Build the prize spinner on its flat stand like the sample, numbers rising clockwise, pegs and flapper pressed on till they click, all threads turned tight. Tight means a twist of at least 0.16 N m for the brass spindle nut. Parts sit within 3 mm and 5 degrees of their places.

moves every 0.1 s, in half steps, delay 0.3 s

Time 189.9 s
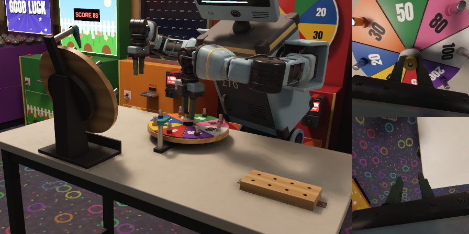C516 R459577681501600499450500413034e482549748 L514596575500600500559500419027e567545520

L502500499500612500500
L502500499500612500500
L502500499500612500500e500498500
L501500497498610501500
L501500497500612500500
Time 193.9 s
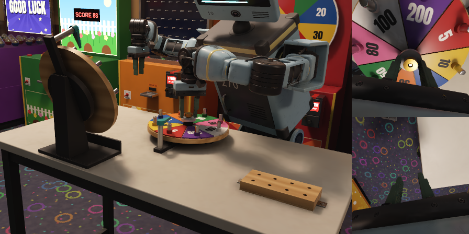C516 R459577681501600499450500413034e482549748 L514596575500600500402500483039e567547520

L500500500502386499500e500498500
L500500500501386502500
L500500500500388500500
L500500500502388499500e500496500
L498500501500388500500
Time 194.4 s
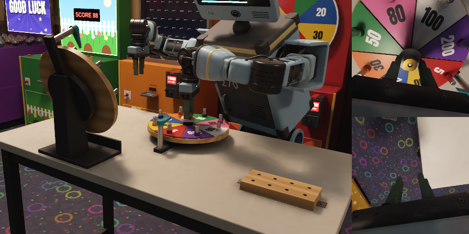C516 R459577681501600499450500413034e482549748 L514596575500600500468500405039e567546520

L500500500500388500500
L500500500501412502461
L500500500501458502500
L500500500500490500500
hold
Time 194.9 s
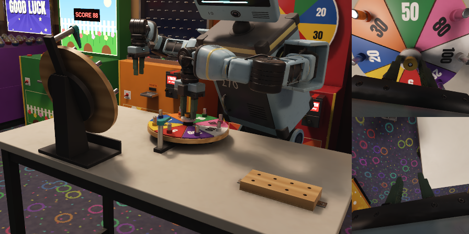C516 R459577681501600499450500413034e482550748 L514596575500600499568499427039e567545520

hold
hold
L500500500500548500500e500494500
L500500500500596500500
L502500499499614498500
L502500499497616499500e500500500
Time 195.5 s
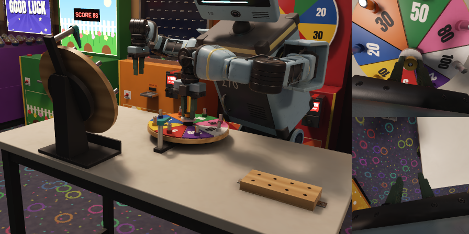C516 R459577681501600499450500413034e482550748 L514596575500600500577500437027e567545520

L502500499498614501500
L502500499497614499500
L502500499497616499500e498500501
L502500499498616501500
L501500497498616501500
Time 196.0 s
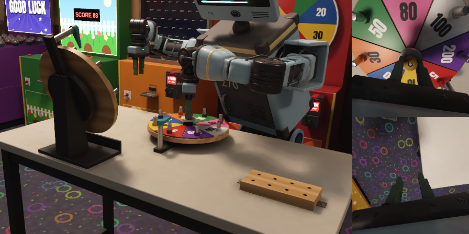C516 R459577681501600499450500413034e482549748 L513596575500600500481500402027e567546520

L501500497498616501500e500498500
L501500497498614501500
L501500497498614501500
L501500497498614501500e502500499
L501500497498616501500
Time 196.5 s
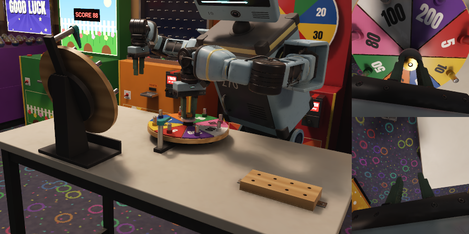C516 R459577681501600499450500413034e482550748 L514596575500600500404500472027e567546520

L501500497499616503500
L499500498499610503500e502498499
L499500498498580501500
L499500498499548503500
L499500498499534503500
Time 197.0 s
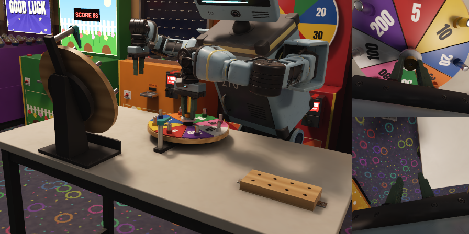C516 R459577681501600499450500413034e482549748 L514596575500600500430500572027e567547520

L499500498498532501500
L499500498498532501500
L499500498498532501500
L499500498500532500500
L499500498500530500500
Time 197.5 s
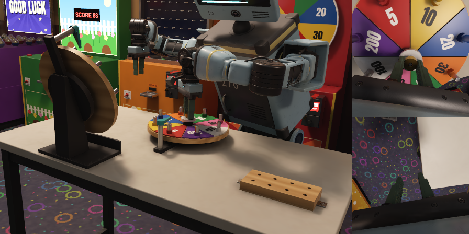C516 R459577681501600499450500413034e482549748 L514596575500600500468500595027e567547520

L499500498498520501500
hold
hold
L499500498500502500517
hold
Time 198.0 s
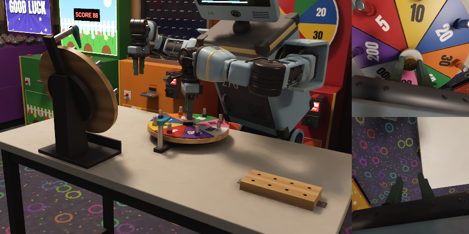C516 R459577681501600499450500413034e482549748 L514596575500600500490500600027e567547520

L499500498498500501500
hold
hold
hold
L500498500
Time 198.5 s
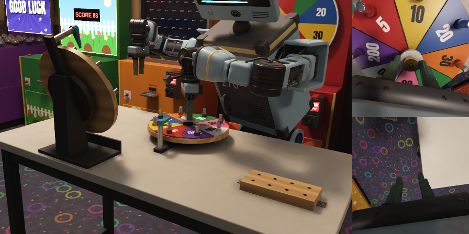C516 R459577681501600499450500413034e482549748 L514596575500600499491501600044e567547520

L502480499
L508460495
L536456471500496500500e537472476
L565464446502494499500e573480455
L583472429500492500500e596486449
L593480423500492500500
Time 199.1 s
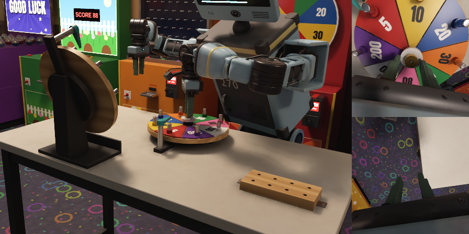C516 R459577681501600499450500413034e482549748 L514593575500600499491501600044e568545519

L594482421500492500500
L596484420501492497500
L598482419501492497500
L596482420499492498500e638494488
L596482420499492498500
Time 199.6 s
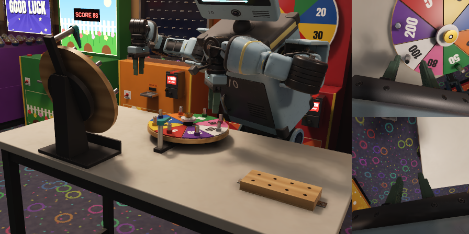C516 R459577681501600499450500413034e483549748 L536584556499600499484500599044e595542507

L594482421499494498500
L585484430499494498500
L573486440499494498500
L553490456500496500500
L534494471500496500500
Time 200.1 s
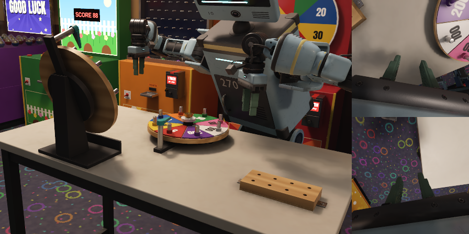C516 R459576681501600499450500413034e482550748 L562579534499600499477501597044e632542505

L515498486
L504498495
hold
hold
hold
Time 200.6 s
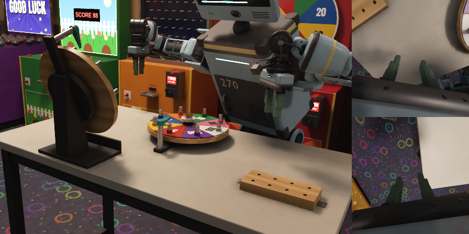C516 R459576681501600499450500413034e482550748 L575577524499600499473500596044e648543510

hold
hold
hold
hold
hold
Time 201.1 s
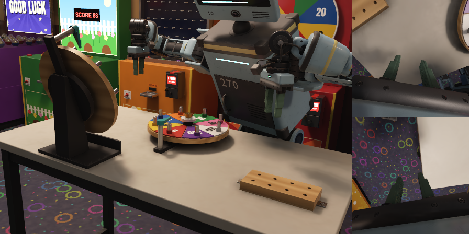C516 R459577681501600499450500413034e482549748 L575577524500600499473501596044e648543510

hold
hold
hold
hold
hold
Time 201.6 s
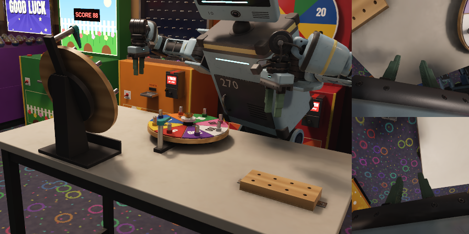C516 R459577681501600499450500413034e482549748 L575577524500600499473501596044e648543510

done
